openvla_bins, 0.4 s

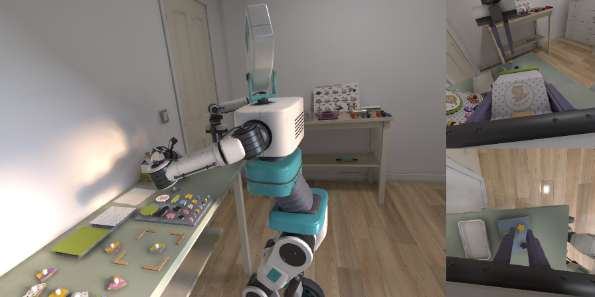R -24 16 1523, 12 95 29, 84 5 -53, 27. L -137 68 1337, 63 14 76, 75 15 -65, 81. Base. Camera 1377, -12 -95 -29

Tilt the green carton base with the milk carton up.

128 128 128 128 128 128 53 123 126 131 133 119 107 154 128 128 128
